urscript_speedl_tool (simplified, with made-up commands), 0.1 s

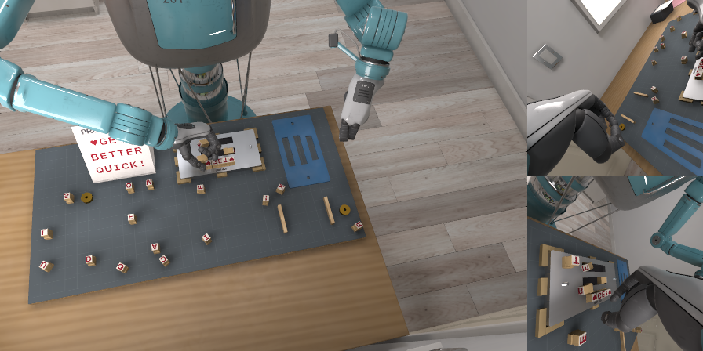R -91 791 412, 34 88 -33, 69 0 72, 12, tips 15 28 124, 15 65 125, 7 43 74. L 209 692 442, 0 100 0, 22 0 98, 0, tips 17 -42 106, 19 -54 107, 7 -44 68. Base. Camera 876, 4 90 43, 100 -5 0

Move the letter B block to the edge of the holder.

right: speedl(in_tool([0.043, 0.004, -0.024, -0.77, -0.30, -1.20]), a=5)
right: rq_move(224)
right: set_thumb([0.000, 0.000, 0.000])
right: set_index([0.000, 0.000, 0.000])
right: set_middle([0.000, 0.000, 0.000])
left: speedl(in_tool([0.000, 0.000, 0.000, 0.00, 0.00, 0.00]), a=5)
left: rq_move(255)
left: set_thumb([0.000, 0.000, 0.000])
left: set_index([0.000, 0.000, 0.000])
left: set_middle([0.000, 0.000, 0.000])
set_base([0.000, 0.000, 0.00])
